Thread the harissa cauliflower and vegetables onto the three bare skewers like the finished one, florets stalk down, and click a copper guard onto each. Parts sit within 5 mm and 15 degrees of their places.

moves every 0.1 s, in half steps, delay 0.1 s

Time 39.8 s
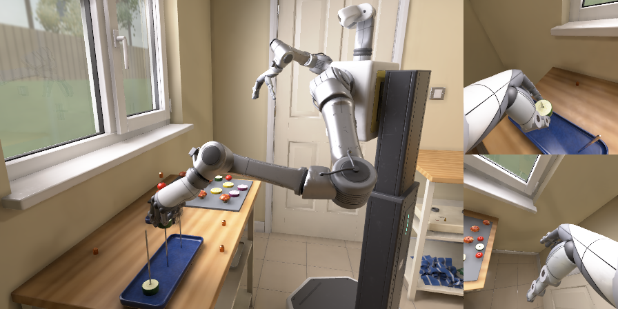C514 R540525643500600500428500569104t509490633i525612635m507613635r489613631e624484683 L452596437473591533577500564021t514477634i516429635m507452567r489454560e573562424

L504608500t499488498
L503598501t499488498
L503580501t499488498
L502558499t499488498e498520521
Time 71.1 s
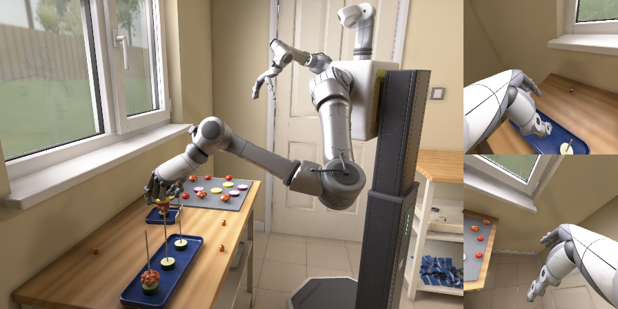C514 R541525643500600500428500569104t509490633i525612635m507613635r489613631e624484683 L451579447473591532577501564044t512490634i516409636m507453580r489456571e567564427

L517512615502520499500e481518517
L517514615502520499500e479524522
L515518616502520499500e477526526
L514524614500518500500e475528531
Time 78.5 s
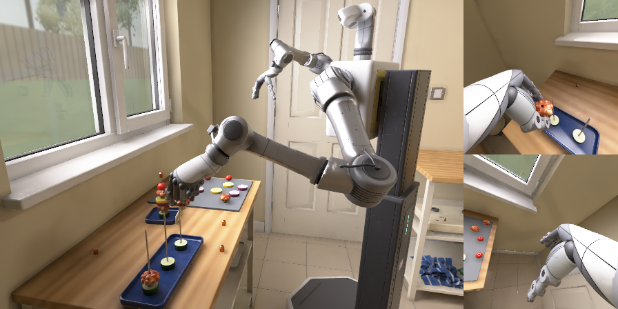C514 R541525643500600500428500569104t509490633i525612635m507613635r489613631e624484683 L465577435473591532577500563025t514480634i517426635m507451568r489454560e582561423

Lt499488498
Lt499488498
Lt499488498
Lt499488498
Lt499488498
Lt499488498
L503496501t499488498
Lt499488498
Lt499488498
Lt499488498
Lt499488498
L498498501t499488498
L487498501t499488498
L470498502t499488498
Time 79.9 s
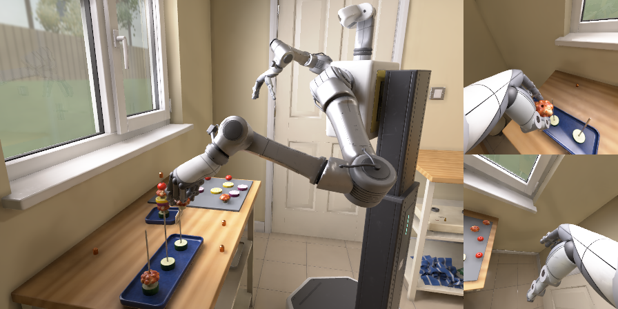C514 R541525643500600500427500569104t509490633i525612635m507613635r489613631e624484683 L464577435473591532577500563025t514480634i517426635m507451568r489454560e582561423

L458500504t499488498
L454500505t499488498
L458500504t499488498
L470502502t499488498
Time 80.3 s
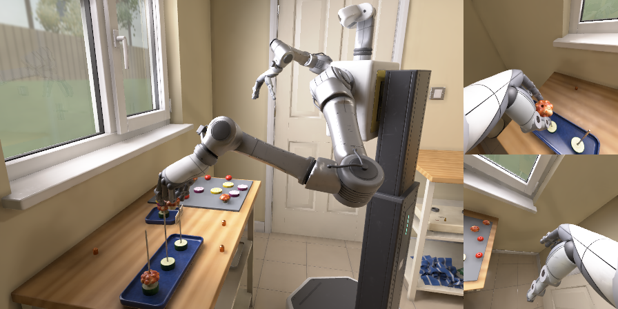C514 R540525643500600500427500569104t509490633i525612635m507613635r489613631e624484683 L456578436473591533577500563025t514480634i517426635m507451568r489454560e574561423

L486506502t499488498
L498510501t499488498
L503516501t499488498
L503528501t499488498e505510506
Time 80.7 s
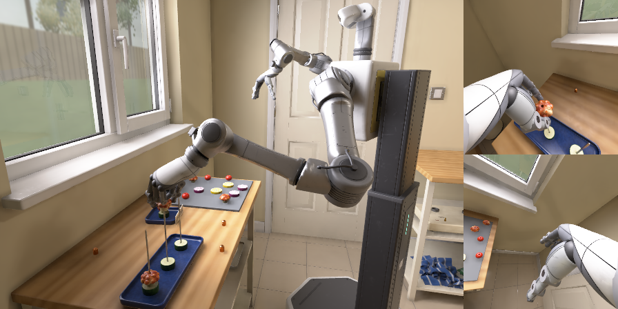C514 R540525643500600500427500569104t509490633i525612635m507613635r489613631e624484683 L452579437473591532577500563025t514480634i517426635m507451568r489454560e570561424

L502544499t499488498
L504566498t499488498
L504586500t499488498
L503600501t499488498
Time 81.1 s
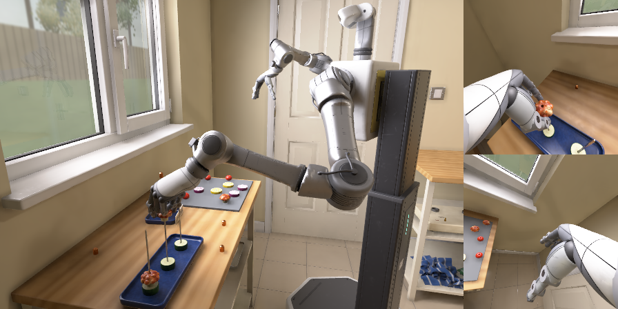C514 R541525643500600500427500569104t509490633i525612635m507613635r489613631e624484683 L452588436473591532577500563025t514480634i517426635m507451568r489454560e572565426

L503610501t499488498
L503598501t499488498
L504574500t499488498
L502544499t499488498
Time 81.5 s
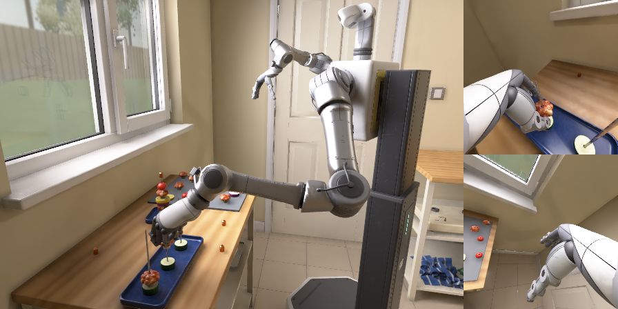C514 R540525643500600500427500569104t509490633i525612635m507613635r489613631e624484683 L452610437474591533577500563025t514480634i517426635m507451568r489454560e574574434

L503528501t499488498
L503518501t499488498
L504510498t499488498
L504506498t499488498
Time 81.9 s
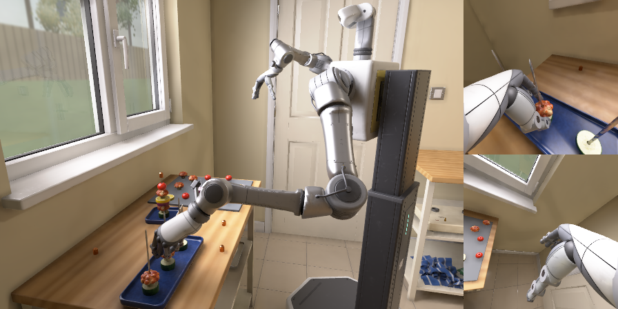C514 R541525643500600500427500569104t509490633i525612635m507613635r489613631e624484683 L452618437473591533577500563025t514480634i517426635m507451568r489454560e574578437

Lt499488498
Lt499488498
Lt499488498
Lt498488498
Lt499494500i500506499
L502498499t500499500i500501500
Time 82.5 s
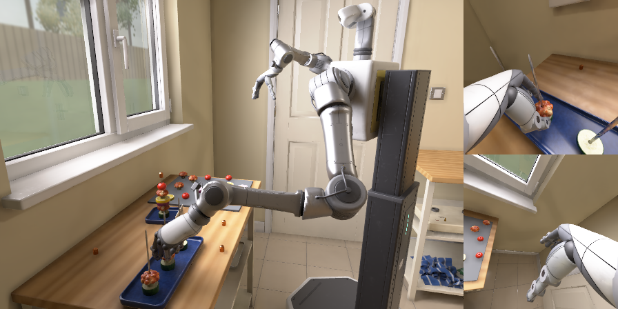C514 R541525643500600500427500569104t509490633i525612635m507613635r489613631e624484683 L452619437473591532577500563025t514480634i517426635m507451568r489454560e575578438

Lt500501500i500499500
L503496501
L503486501t500500499i500499500
L502474499t500501500e498488486
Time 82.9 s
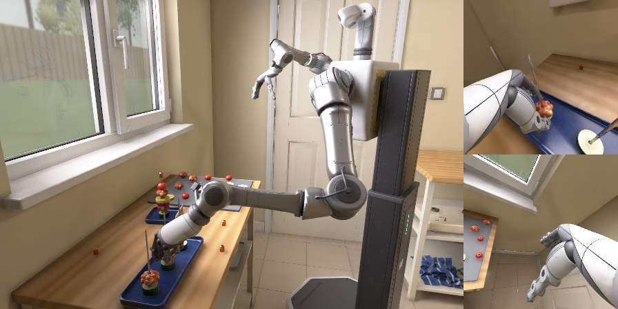C514 R541525643500600500427500569104t509490633i525612635m507613635r489613631e624484683 L452619437473591532577500563029t513482634i516424636m507451568r489454560e574578438

L502452499t499504500i500495500m500500501
L503426501t499508500i501488499m500501506r500502505
L503402501t498509500i500486500m500502508r500501506
L502388499i500490500m500502508r500501506
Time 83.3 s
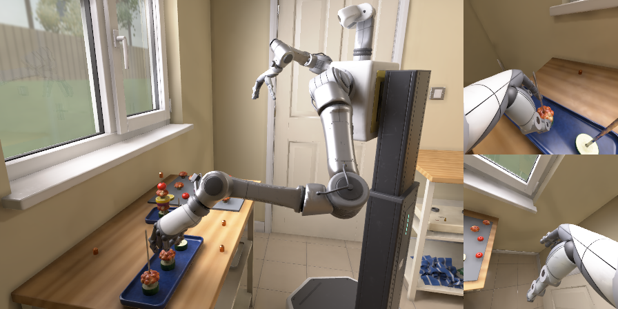C514 R540525643500600500427500569104t509490633i525612635m507613635r489613631e624484683 L452610437473591532577500564035t513486634i517418636m507452569r489454561e574575434

L504384505502502499500t500502500m499500506r500501506
L507388516502504499500t500499500m499499504
L514408542500514500500m500499503r500501503e492454467
L526438572500524500500t500498500
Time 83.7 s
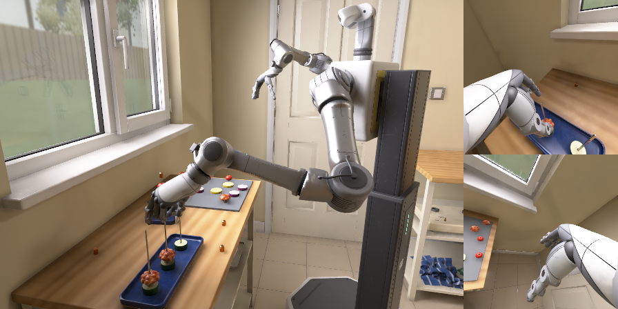C514 R541525643500600500427500569104t509490633i525612635m507613635r489613631e624484683 L452588438473591533578500563045t512492634i517408636m506453578r489456570e572566427

L531466589500532500500r500500501
L529486590500536500500
L529500588502540499500
L529510588502542499500
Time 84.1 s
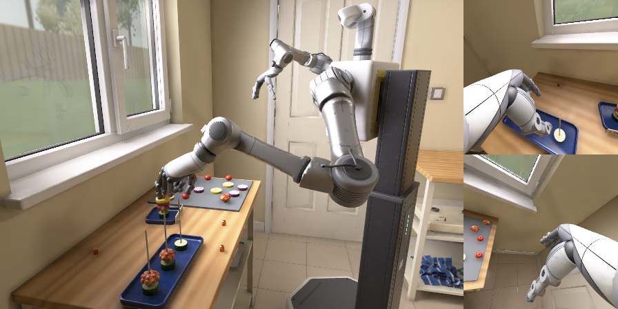C514 R541525643500600500428500569104t509490633i525612635m507613635r489613631e624484683 L458579454480591537589501546043t512490634i517408636m507453580r489456571e573561423

L531518594502542499500
L532526602503540501500
L535530607503538501500
L536534609502536499500
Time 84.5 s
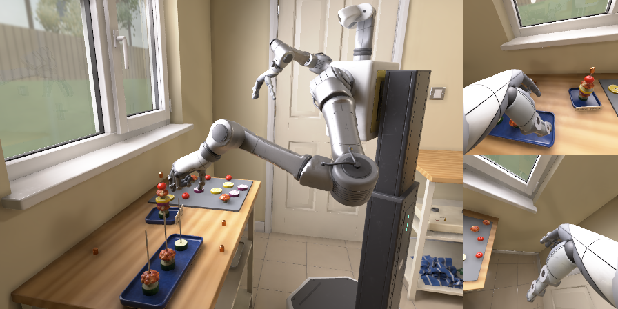C514 R540525643500600500427500569104t509490633i525612635m507613635r489613631e624484683 L464583473492591541598500520043t512490634i517408636m507453580r489456571e573560423

L535538607500532500500
L535540607501530502500
L535540607503528501500
L535540607502528499500
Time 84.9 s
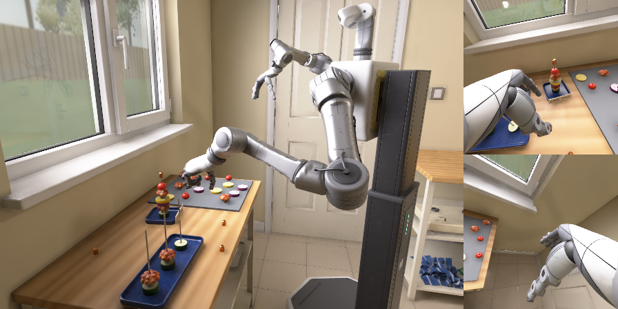C514 R540525643500600500428500569104t509490633i525612635m507613635r489613631e624484683 L471590495501591541600500497043t512490634i517408636m507453580r489456571e570565426

L534542605502526499500
L534542605500528500500
L533542603500530500500
L533542603502532499500
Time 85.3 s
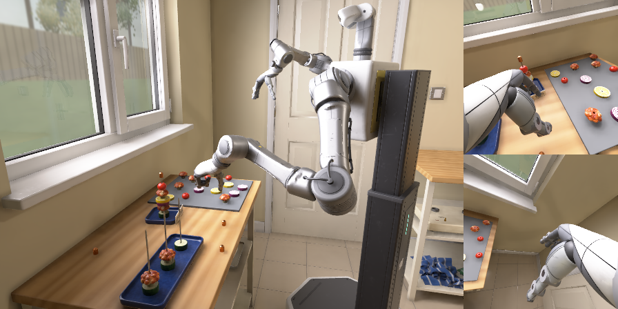C514 R541525643500600500427500569104t509490633i525612635m507613635r489613631e624484683 L479599516509591541598500478043t512490634i517408636m507453580r489456571e565572433

L533542599502532499500
L531538594500530500500
L525530576500526500500
L517520554502518499500
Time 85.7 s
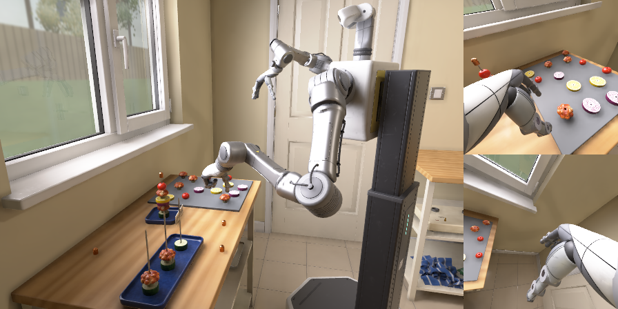C514 R540525643500600500427500569104t509490633i525612635m507613635r489613631e624484683 L485608536518591538590500457043t512490634i517408636m507453580r489456571e557577441

L510510528503510501500
L507504510
hold
L502498499500500500500
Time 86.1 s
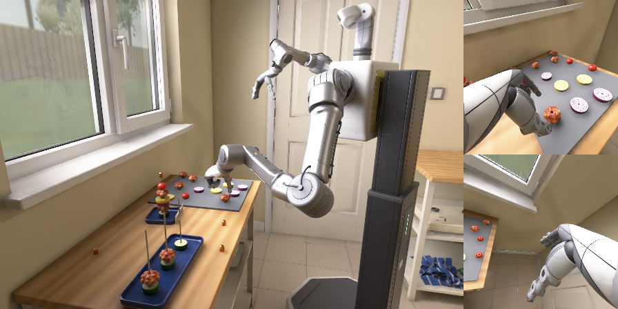C514 R540525643500600500427500569104t509490633i525612635m507613635r489613631e624484683 L488611544521591536586500449043t512490634i517408636m507453580r489456571e554579444

hold
hold
hold
hold
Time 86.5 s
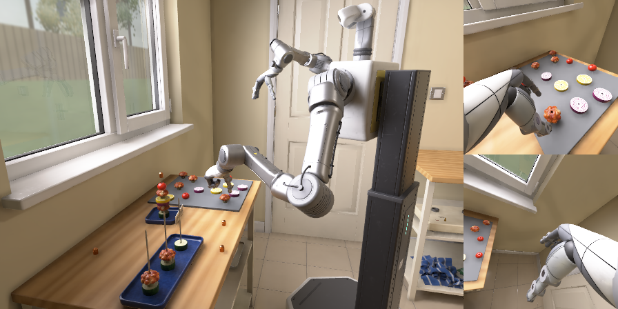C514 R540525643500600500428500569104t509490633i525612635m507613635r489613631e624484683 L488611544521591536586500449043t512490634i517408636m507453580r489456571e554579444

L507514506i500501500
L512532512t501497500i500504500
L514542518
L514542518i500504500
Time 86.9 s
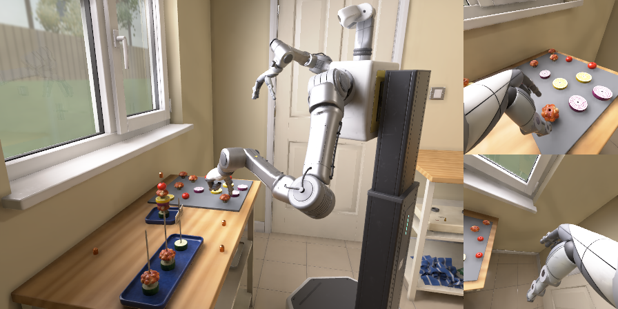C514 R541525643500600500427500569104t509490633i525612635m507613635r489613631e624484683 L489616545521591536586500449041t512489634i517411636m507453580r489456571e555581445

L511534515t501497500i500505500
L509524509i500505500
L506512504i500505500
Lt500498500i499505500
